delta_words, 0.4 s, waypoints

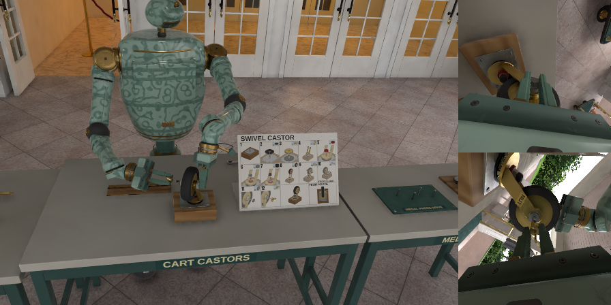R -177 733 1039, 97 2 -23, 18 -70 70, 17. L -52 736 1021, -11 93 -35, -21 -37 -91, 15. Base. Camera 902, 3 50 86, 100 -6 0

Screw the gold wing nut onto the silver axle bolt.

R right 10 down 6 away 5 ccw 1 close 16 L right 0 tipaway 0 close 15 B500500500
